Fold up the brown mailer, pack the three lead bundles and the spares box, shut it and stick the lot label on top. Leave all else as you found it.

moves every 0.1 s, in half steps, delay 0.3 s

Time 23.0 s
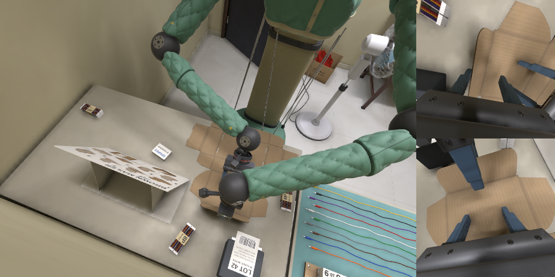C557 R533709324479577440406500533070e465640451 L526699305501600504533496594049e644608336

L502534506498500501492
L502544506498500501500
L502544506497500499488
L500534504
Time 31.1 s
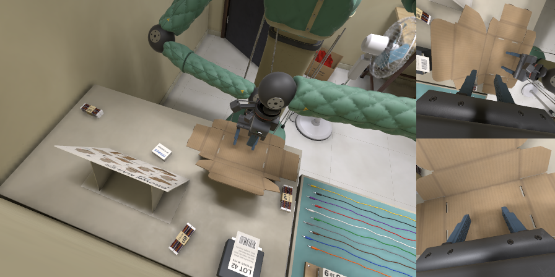C557 R549702374484580442403497522070e455644474 L546651352489599503532500595064e675592330

R504478549527440517500e458426473 L506604530511500530500
R506478550527440517500e463426470 L503610523511500530500
R505478552529440516500e468426466 L502610521510500528500
R505478552529438516497e473426462 L502610519507500527500
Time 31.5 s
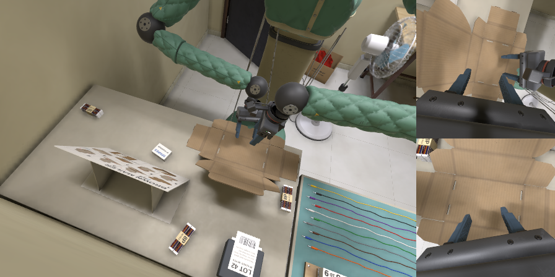C557 R551698382495587451402486485066e446630470 L550668360472596509532500595064e689606337

R506482550528438514500e481430456 L503612512505500517500
R504492544528440514500e490436452 L502610506
R501514539527440517500e501448447 L499600503
R501536532527440517500 L498580501498500501500
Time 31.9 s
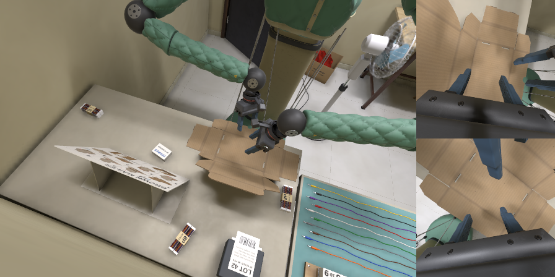C557 R552694392503595468420483443063e440615463 L550691363456589515532500595064e698619346

R499562522527442517500 L498554501
R499574513526446515500 L499530503
R499556507517464510500 L497516503
R499522503506484504500
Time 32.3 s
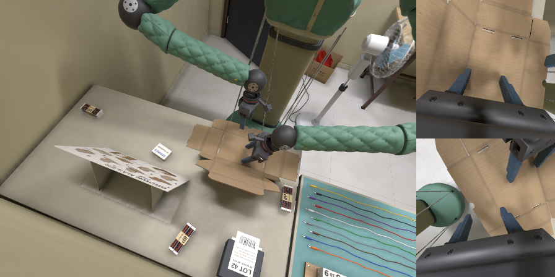C557 R552703399500599490458491410063e442608453 L550709363455588515532500595064e696626350

hold
hold
hold
hold
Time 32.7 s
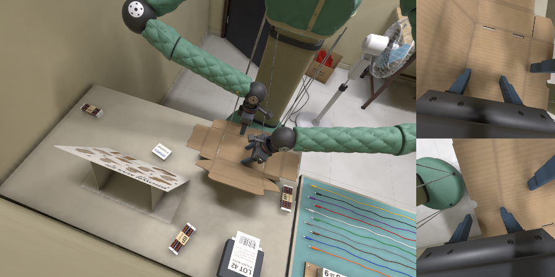C557 R552708399498600494469494405063e445608448 L550709363455588515532500595064e696626350

R498498501
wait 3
R499508498
R500516491
R500514489 L498516505
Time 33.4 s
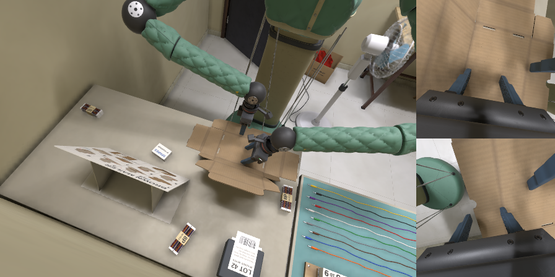C557 R552708399498600494469494405063e445608448 L550709363455588515532500595064e696626350

R497504488 L499516507
R494500487 L500516509
R493498488 L501516513
R493494488500500500500
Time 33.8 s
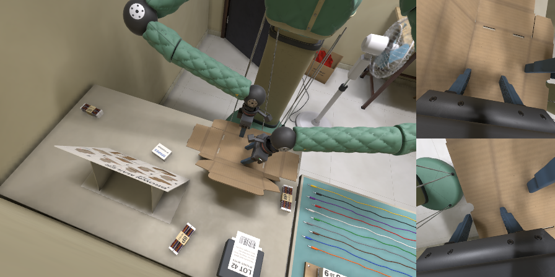C557 R552711397498600495469494405064e446609447 L550709363455588515532500595064e696626350

R493492490
R496484491e499486492
R497480493e497484493
R497478493
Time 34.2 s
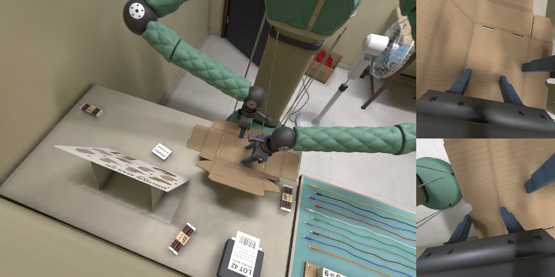C557 R551710396499600496469496405065e446608446 L550709364455588515532500595063e696626350

R496478491
R496476491
R495478489
R495480489
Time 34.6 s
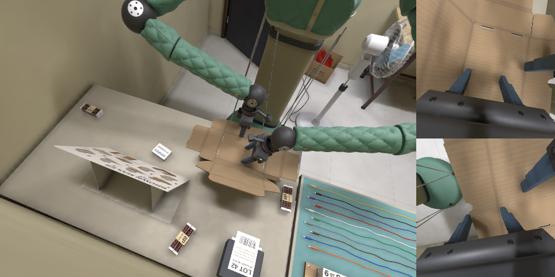C557 R551707396498600496469496405065e445606446 L550709364455588515532500595063e696626350

R496482491
R503490507 L499516507
R508502525 L497516503
R508526525 L496516502
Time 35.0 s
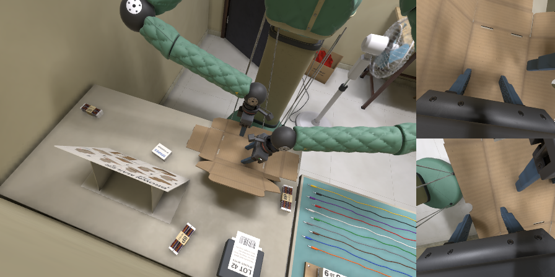C557 R551704395498600496469496405064e445604445 L550709364455588515532500595063e696626350

R502546510
R496536495
R493512490 L497516503
R493494490
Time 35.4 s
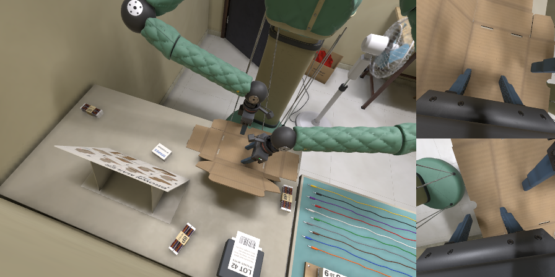C557 R552709398498600495469495405063e446608447 L550709364455588515532500595063e696626350

R497488493e499488492 L498516505
R498480494e497486493
R498476494e495484493
R496470491
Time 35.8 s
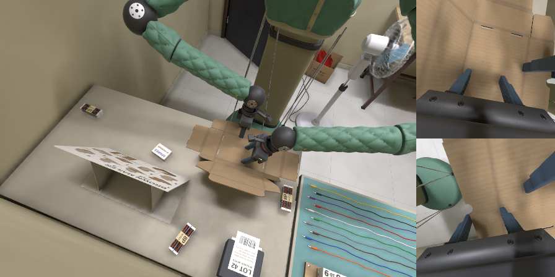C557 R551710396498600495469495405064e446608446 L550709364455588515532500595063e696626350

R494464485497500499497
R491456480497500493500
R489456474493500488487
R489458474480500489500 L497516503
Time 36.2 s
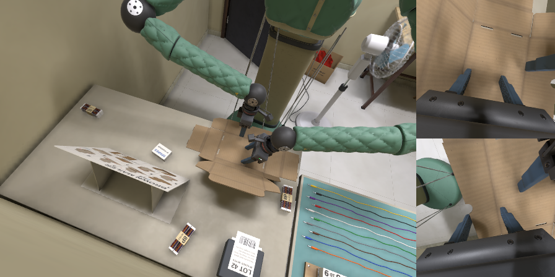C557 R551705395499600495469495405062e445604445 L550709364455588515532500595063e696627350

R489462474466502493494
R489470474459502496500
R488482472458502499500
R488488468460502502500
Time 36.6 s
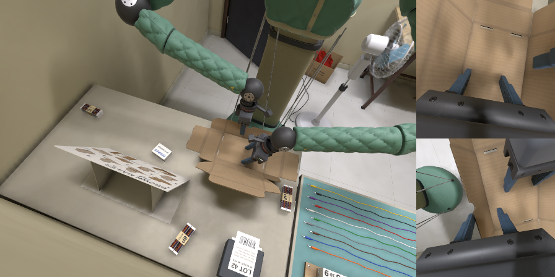C557 R549696389506598480468483407044e440601452 L550709363455588515531500595063e696627350

R488488466460502504500e494522531 L497516503
R488496466459502505500e496528532
R488504468458502503500
R488512472460502502500
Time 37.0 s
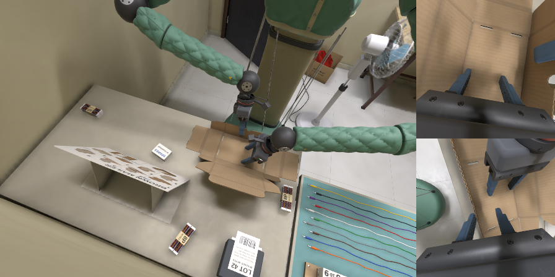C557 R547694383505590457467461414044e437605460 L550709363455588515531500595063e696626350

R489514474460500504500
R494510485475500502500
R496506495
hold
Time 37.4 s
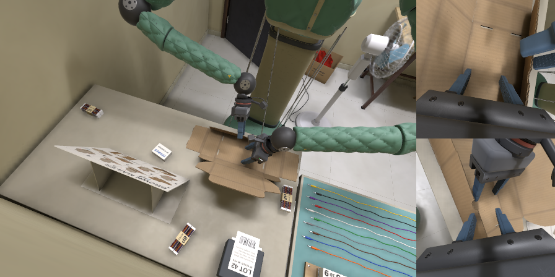C557 R544695377502575433468438429044e437614468 L550709363455588515531500595063e696626350

hold
hold
R501500502501500502500
R502494510513500501500
R506488519528500499500e496460460
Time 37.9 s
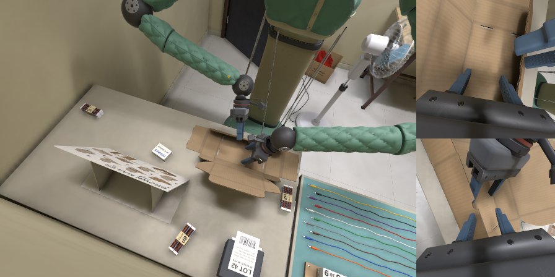C557 R544696377502572430468434432044e438616470 L550709363455588515531500595063e696626350

R509486526538500497500
R513488529540498496500
R513494531540498496500
R512502532536498498500
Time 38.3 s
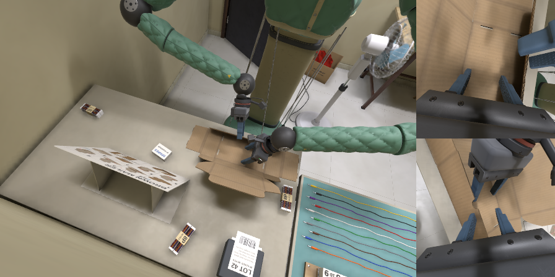C557 R545695380503582443467446422044e437610464 L550709363455588515531500595063e696626350

R508504523523498499500
hold
hold
hold
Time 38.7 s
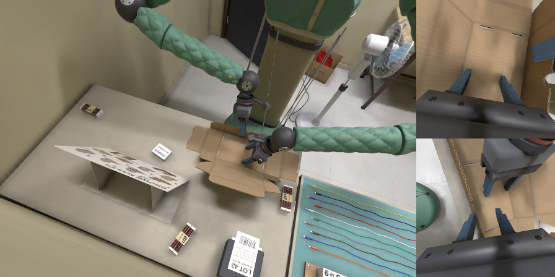C557 R547695385505593463468466412044e437604458 L550709363455588515531500595063e696626350

hold
hold
R502498504
hold
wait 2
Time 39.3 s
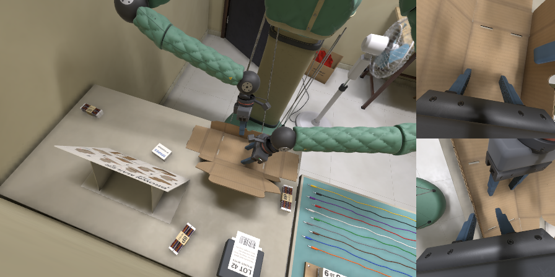C557 R547695385505593464468467411044e437604458 L550709363455588515531500595063e696626350

R502496540500524489494e492522536
R504494581498546479487e482544580
R500494600496556476500e480554605
R493496595496556476493e482546606
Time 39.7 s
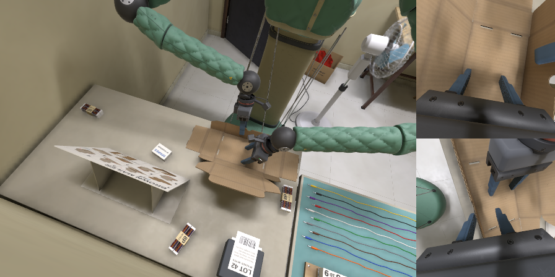C557 R548694388505593464462468413044e437605460 L550709363455588515531500595063e696626350

R482504569498556475500
R470510546497558473492
R460514524496556476500
R453518518496556476493e491514585
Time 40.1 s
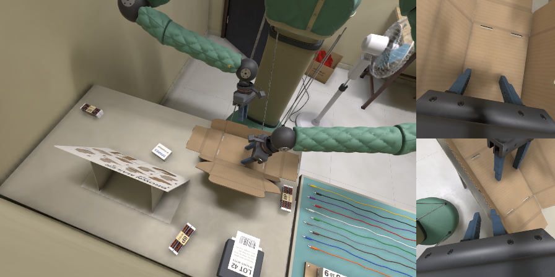C557 R547694405506591460430475433023e433616482 L550709363455588515531500595063e696626350

R450518515496556476500e492508577
R447518514496558476493e493506575
R449520513498558475500
R450526506496556476500
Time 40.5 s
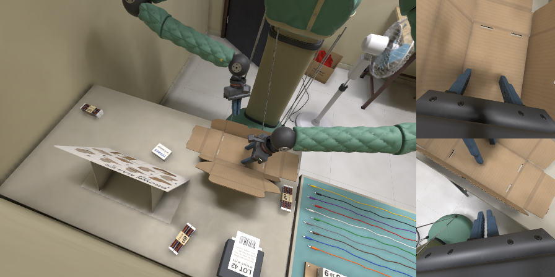C557 R537697410505589455404491472007e432619500 L550709363455588515531500595063e696626350

R451542488496554476500
R454556474497552477500
R470540476498534486500
hold
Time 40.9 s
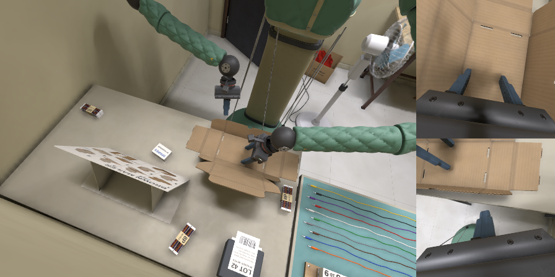C557 R527704411501587452401509513000e432622514 L550709363455588515531500595063e696626350

R499500498
hold
R501498502
Re498496490
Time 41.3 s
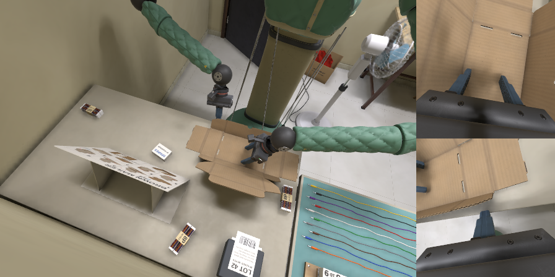C557 R523709408500587451405515528000e434625516 L550709363455588515531500595063e696626350

hold
hold
R481486476501498497500
R463476450504494494500
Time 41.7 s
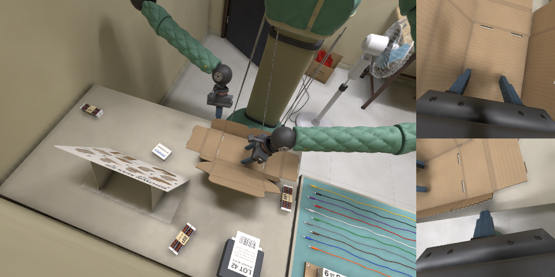C557 R523709408500587451405515527000e434625515 L550709363455588515531500595063e696626350

R466472441507492486500
R482474443510492478500e482460458
R500474444512494473500
R516474441512494473500
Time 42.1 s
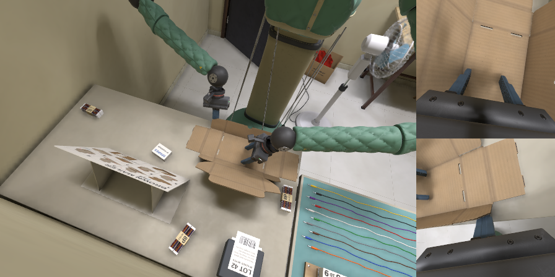C557 R517706399508588454405521524000e431620512 L550709363455588515531500595063e696626350

R535480450512494473500
R548482455513492475500
R556488469516494482500
R562494482519494489500e517510427
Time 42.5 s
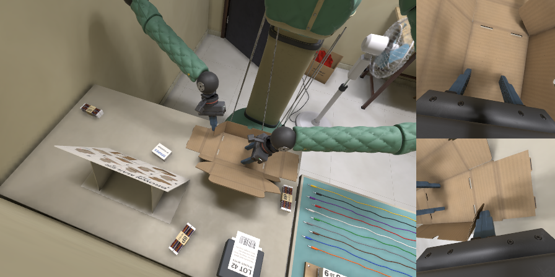C557 R521701388527589463410537523000e429615502 L550709363455588515531500595063e696626350

R567502499520496491500e519514433
R563508510519496494500
R540506511
R516502506
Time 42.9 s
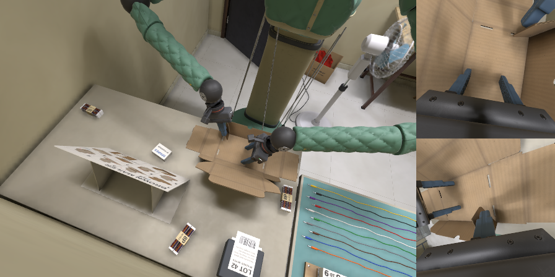C557 R532701384535590474412541524000e432617489 L550709363455588515531500595063e696626350

hold
hold
hold
hold
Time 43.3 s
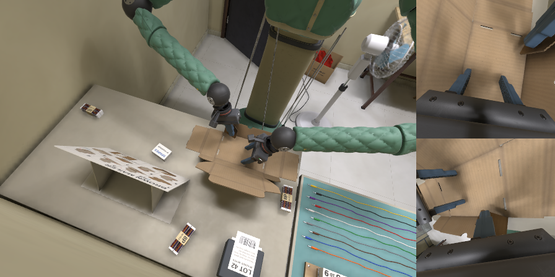C557 R537702385536591479412541525000e434619485 L550709363455588515531500595063e696626350

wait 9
R496496500
R472492495492502501500
R444488492483504505500
R431490502480504509500
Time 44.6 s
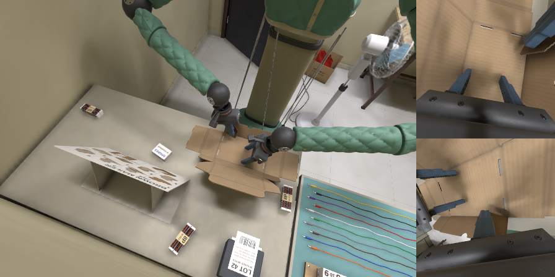C557 R537702385536591479412541525000e434619486 L550709363455588515531500595063e696626350

R436496513480504509500
R461500515485504506500
R486500508
hold
